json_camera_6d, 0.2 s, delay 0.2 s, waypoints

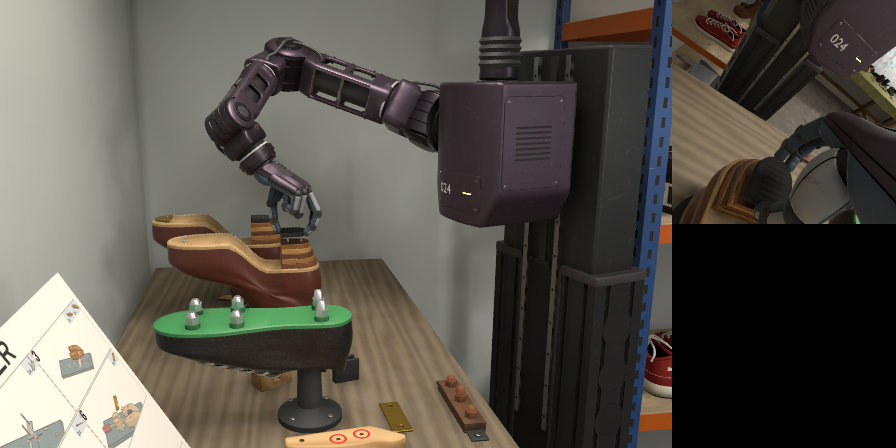R -72 7 1072, 1 98 22, 99 1 -10, 38, tips 13 13 104, 19 65 105, 6 63 105, -9 36 47, -19 35 42. Base. Camera 456, -1 -98 -22
{"arm": {"position": [-0.072, 0.007, 1.072], "rotation": [0.103, -0.220, 0.970, 0.995, 0.011, -0.103], "gripper": 0.038, "thumb": [0.013, 0.013, 0.104], "index": [0.019, 0.065, 0.105], "middle": [0.006, 0.063, 0.105], "ring": [-0.009, 0.036, 0.047], "little": [-0.019, 0.035, 0.042]}, "base": [0.000, 0.000, 0.000]}

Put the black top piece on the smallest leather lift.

{"arm": {"position": [-0.072, 0.009, 1.073], "rotation": [0.103, -0.219, 0.970, 0.995, 0.012, -0.103], "gripper": 0.023, "thumb": [0.013, 0.031, 0.101], "index": [0.018, 0.057, 0.105], "middle": [0.006, 0.056, 0.103], "ring": [-0.009, 0.036, 0.047], "little": [-0.018, 0.035, 0.042]}, "base": [0.000, 0.000, 0.000]}
